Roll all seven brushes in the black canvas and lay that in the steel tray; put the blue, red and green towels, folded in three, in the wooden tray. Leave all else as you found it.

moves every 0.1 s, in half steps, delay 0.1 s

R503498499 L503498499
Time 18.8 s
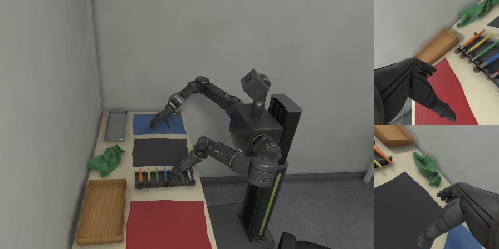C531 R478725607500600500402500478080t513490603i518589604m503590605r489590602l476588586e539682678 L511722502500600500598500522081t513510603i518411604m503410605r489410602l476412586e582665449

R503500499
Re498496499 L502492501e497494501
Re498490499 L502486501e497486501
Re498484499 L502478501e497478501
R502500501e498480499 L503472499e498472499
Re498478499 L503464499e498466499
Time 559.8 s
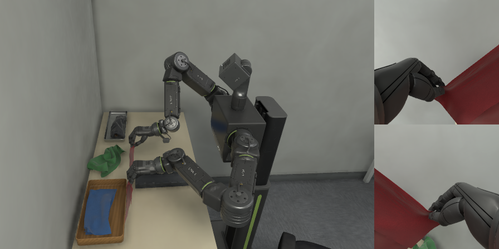C531 R453688511447585491416447489000t512532604i519541605m504541605r489538602l477540592e497611572 L460688458447585498584553512000t513467604i519458605m503460605r489462602l477460592e550661402

hold
hold
hold
hold
hold
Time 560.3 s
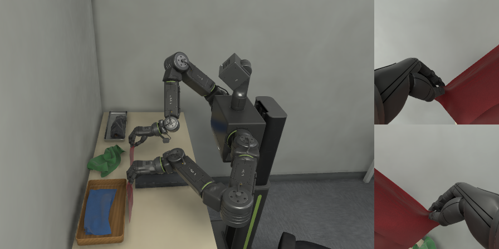C531 R453688511448585491416447489000t512532604i519541605m504541605r489538602l477540592e497612572 L460688458447585498584553512000t513467604i519458605m503460605r489462602l477460592e550661402

hold
hold
hold
hold
hold
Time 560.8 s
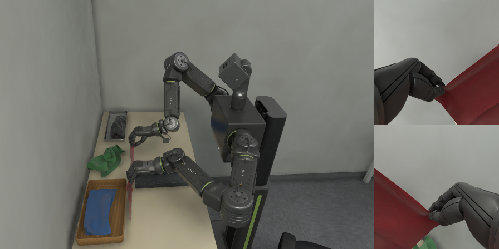C531 R452688511448585491416447489000t512532604i519541605m504541605r489538602l477540592e497612572 L460688458447585498584553512000t513467604i519458605m503460605r489462602l477460592e550661402

hold
hold
hold
hold
hold
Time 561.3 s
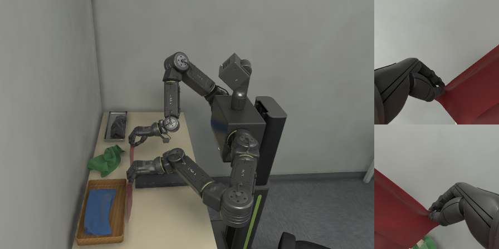C531 R452688511448585491416447489000t512532604i519541605m504541605r489538602l477540592e497612572 L460688458447585498584553512000t513467604i519458605m503460605r489462602l477460592e550661402

hold
hold
hold
hold
hold
hold
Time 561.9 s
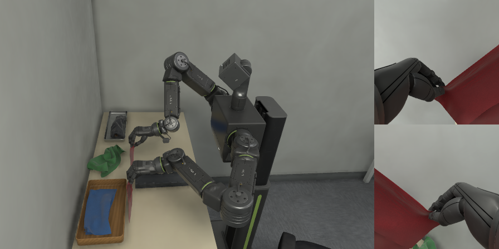C531 R452688511448585491416447489000t512532604i519541605m504541605r489538602l477540592e497612572 L460688458447585498584553512000t513467604i519458605m503460605r489462602l477460592e550661402

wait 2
R484498501 L484498501
R465498498501500498500e483520516 L465498498499500497500
R444498495500500496500e468538531 L444496495500500496500
R429496494500500496500e458554541 L429496492500500496500
R420496494500500496500e455562542 L422496493500500496500t503475488
R418496493500500496500e456568536 L421496492500500496500
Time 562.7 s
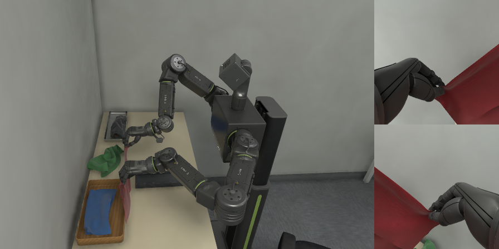C531 R444688509449586491415449488000t512532604i519541605m504541605r489538602l477540592e493617576 L451688457449586498585551512000t513467604i519458605m503460605r489462602l477460592e545660404

R420496494500500496500e461570531 L421496490500500496500
R422498493500500496500e466570523 L424498490500500496500
R426502495500500496500e473560508 L428502491500500496500
R430506495500500496500e478554500 L431504493
R435508495499498497500e481550497 L437508494499500497500
